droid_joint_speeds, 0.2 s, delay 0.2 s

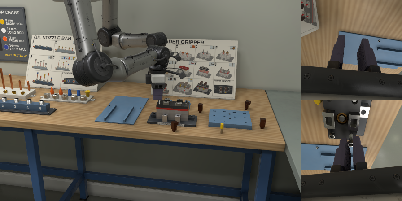R joints 12 21 -61 106 21 -93 47, 296 -61 109, 0 0 -100, 25 -97 0, 9. L joints -14 17 -29 119 8 -98 33, 256 155 125, 0 0 -100, -1 -100 0, 26. Torso joints 603. Base. Camera 500 -1310 573, -17 92 -36, 98 18 0

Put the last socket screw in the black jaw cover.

[-0.02, 0.00, -0.01, -0.07, -0.02, 0.08, -0.02, 1.00, 0.00, 0.00, 0.00, 0.00, 0.00, 0.00, 0.00, 0.72, 0.000, 0.000, 0.000, 0.00]
